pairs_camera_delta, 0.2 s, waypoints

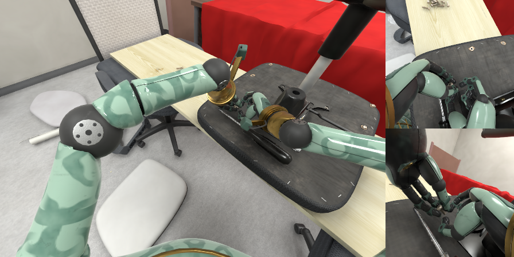R 145 -60 486, -38 14 92, 28 -93 25, 6, tips 15 25 91, 16 50 91, 5 38 53. L 131 -66 464, 80 27 54, 55 5 -84, 3, tips 14 -36 104, 18 -54 106, 3 -51 105. Camera 422, 0 -63 -78

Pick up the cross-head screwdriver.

R: position x=+4 y=+0 z=-6 rotation rx=-0.8 ry=+1.7 rz=-0.1 grip=-1 thumb thumb_x=+0 thumb_y=+2 thumb_z=-1 index index_x=-1 index_y=+2 index_z=+0 middle middle_x=+0 middle_y=-1 middle_z=+6 | L: position x=-1 y=+0 z=+0 rotation rx=-0.1 ry=+0.0 rz=+0.0 grip=-1 thumb thumb_x=+0 thumb_y=+0 thumb_z=+0 index index_x=+0 index_y=+0 index_z=+0 middle middle_x=+0 middle_y=+0 middle_z=+0
